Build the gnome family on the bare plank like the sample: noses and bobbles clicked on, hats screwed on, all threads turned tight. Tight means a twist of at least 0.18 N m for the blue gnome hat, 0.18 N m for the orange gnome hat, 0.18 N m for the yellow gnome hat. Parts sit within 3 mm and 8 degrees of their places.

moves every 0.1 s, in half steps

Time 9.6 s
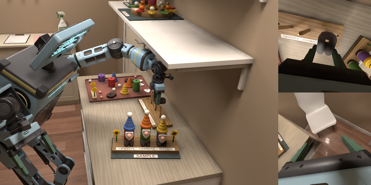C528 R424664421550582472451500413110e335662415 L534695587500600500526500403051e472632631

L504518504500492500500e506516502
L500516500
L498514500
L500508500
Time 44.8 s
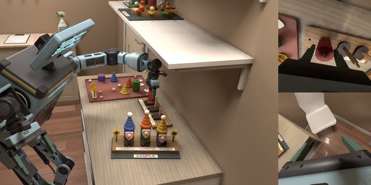C528 R424664421550582472451500413110e335662414 L530709630500600499527499404061e462659664

L500488500
L500470500e502482498
L498442502500502500500e502470498
L495426508500506500506
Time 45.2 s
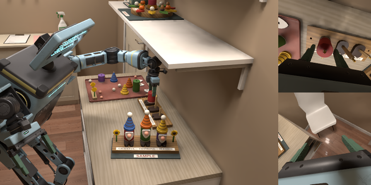C528 R424664421550582472451500413110e335662415 L530702630500600499527499404061e461655664

L482436532500516500500
L470458557500530500500
L455488586500546500500
L442514607500556500500
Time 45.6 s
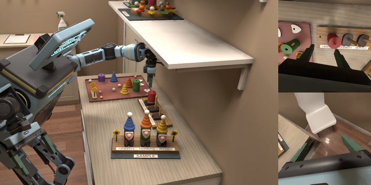C528 R424664421550582472451500413110e335662415 L524693642500600499505499400067e454653673

L437526615500560502500
L437528615500562502500
L441528609500560500500
L446526599500554500500
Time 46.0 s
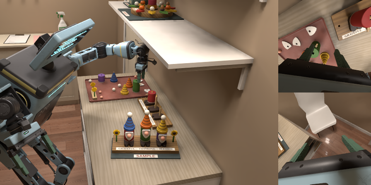C528 R424664421550582472451500413110e335662415 L510699667500600500460500408067e437656687

L460518571500540500500
L477512542500524500500
L491506519500512500500
hold
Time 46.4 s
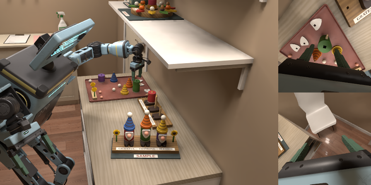C528 R424664421550582472451500413110e335662415 L504702678500600500441500419067e429657691

L500500500
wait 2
L500502498
L502508498
L500522500
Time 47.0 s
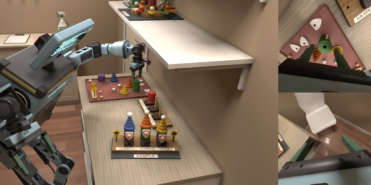C528 R424664421550582472451500413110e335662415 L504703678500600500441500419067e429657691

L500532500
L500538500
L500538500
L500530500
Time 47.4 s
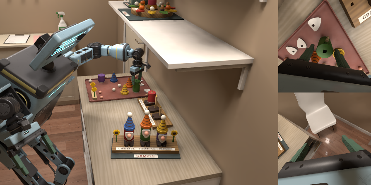C528 R424664421550582472451500413110e335662415 L504711678500600500441500419067e429658691

L500518500
L500508500
hold
hold
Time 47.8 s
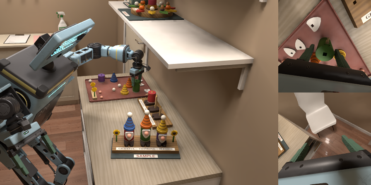C528 R424664421550582472451500413110e335662415 L504713678500600500441500419067e429659691

L500500500500500502475
hold
L500500500500500500500
hold
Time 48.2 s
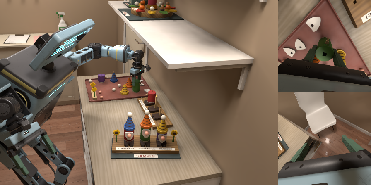C528 R424664421550582472451500413110e335662415 L504713678499600500441500419051e429659691

hold
hold
L502490496500502500500
L505476490500510500500
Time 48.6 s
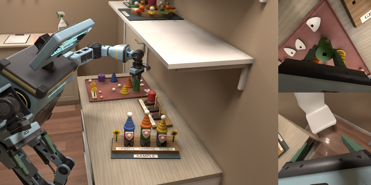C528 R424664421550582472451500413110e335662415 L504712678500600500440500420051e429659691

L514456471500526500500
L522440452500544500500
L534432429500566500500e550482474
L543430412500582500500e563476463
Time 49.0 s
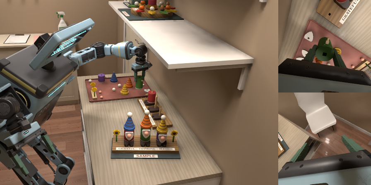C528 R424664421550582472451500413110e335662415 L510699665500600500413500450051e436657688

L545430406500588500500e571476454
L545432406498588502500e570476448
L546432402498590500500e569470436
L546440404500590500500e567470432
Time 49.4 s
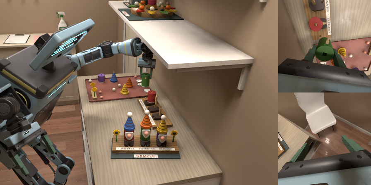C528 R424664421550582472451500413110e335662415 L520684644500600500401500516051e451651676

L546450402500592500500e562470427
L546458400500592500500
L546468402500592500500
L544476404498590500500
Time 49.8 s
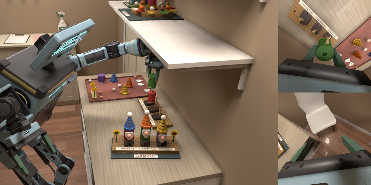C528 R424664421550582472451500413110e335662414 L530675622499600500435499576051e464645658

L539486417498580500500
L531494435500564500500
L519506460500540498500
L509514481500518498500
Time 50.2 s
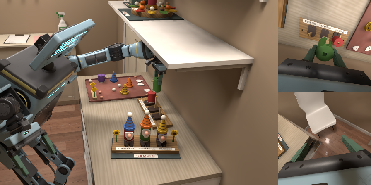C528 R424664421550582472451500413110e335662414 L536675610500600500470500596051e471643644

L504518496500506500500
L500518500500502500500
L500514500
L500506500
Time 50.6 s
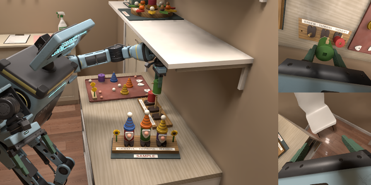C528 R424664421550582472451500413110e335662414 L536679609500600500472500596051e471645644

L500502500
hold
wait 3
L500500502500502498500
L500502502
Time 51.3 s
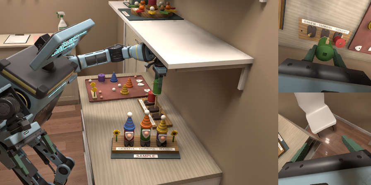C528 R424664421550582472451500413110e335662414 L536679609500600500473500596051e471645644

L500504500
L500510498
L500516500
L500520500
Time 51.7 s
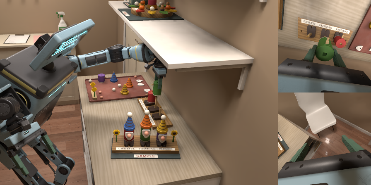C528 R424664421550582472451500413110e335662414 L536681609501600500473500596051e471646645

L498520500
L498518500
L500516500
L500512500
